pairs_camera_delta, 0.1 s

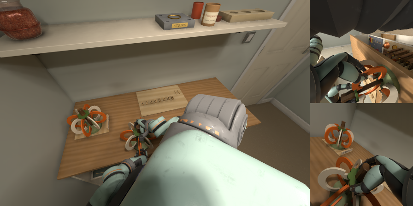R -92 156 646, -33 69 64, -47 -71 52, 53, tips 12 6 104, 18 69 105, 4 75 105. L -76 262 606, -15 -10 98, -98 12 -14, 1, tips 11 -30 105, 17 -44 105, 1 -43 105. Base. Head -57 49. Camera 746, 0 -66 -76

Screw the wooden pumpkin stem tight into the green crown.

R: position x=+1 y=+2 z=+4 rotation rx=-0.5 ry=+1.7 rz=+1.2 grip=-15 thumb thumb_x=+6 thumb_y=+27 thumb_z=-4 index index_x=-2 index_y=-19 index_z=-3 middle middle_x=-1 middle_y=-13 middle_z=-2 | L: position x=+0 y=+0 z=+0 rotation rx=+0.0 ry=+0.0 rz=-0.1 grip=-1 thumb thumb_x=+3 thumb_y=-17 thumb_z=-6 index index_x=+0 index_y=+4 index_z=-2 middle middle_x=+3 middle_y=+10 middle_z=-5 | base forward=+0 left=+0 turn_left=+0.0
